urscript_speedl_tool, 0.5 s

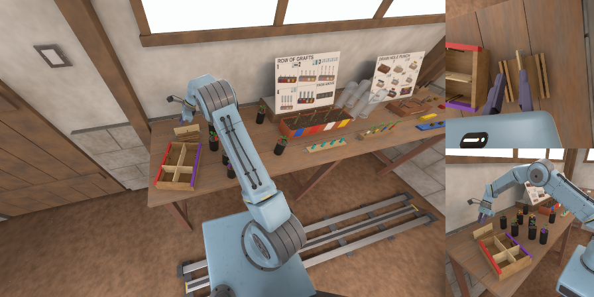R -226 522 631, -55 82 -14, -26 -1 97, 24. Camera 633, 0 77 64, 100 0 0

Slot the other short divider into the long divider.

speedl(in_tool([-0.013, 0.016, 0.009, 0.00, 0.00, 0.00]), a=5)
rq_move(170)
